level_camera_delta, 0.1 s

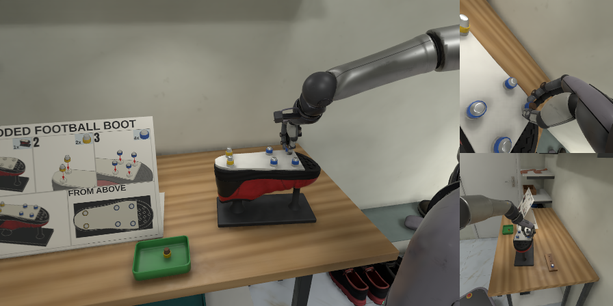R 152 327 651, 0 100 0, -17 0 98, 10, tips 13 28 104, 20 50 105, 5 51 105, -8 35 47. Base. Camera 510, 0 47 89, 100 0 0

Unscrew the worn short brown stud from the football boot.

R501500500500437500490t499512496i499495498m500494497r500500500 B500500500
